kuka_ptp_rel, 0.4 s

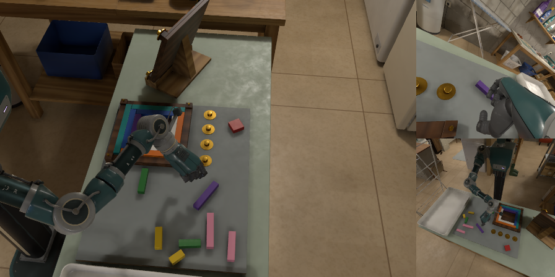R joints 59 8 -77 79 21 -91 89, 604 65 67, 0 0 -100, 92 -39 0, 17, tips 17 24 107, 17 70 108, 6 43 74, -10 41 66, -21 39 60. Torso joints 732. Base. Camera 736 -572 1144, -7 59 -81, 99 11 -1

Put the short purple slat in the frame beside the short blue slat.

PTP_REL {A1 0.73, A2 -1.17, A3 0.59, A4 -12.94, A5 0.57, A6 6.75, A7 -0.59}
GRIP(16.9)
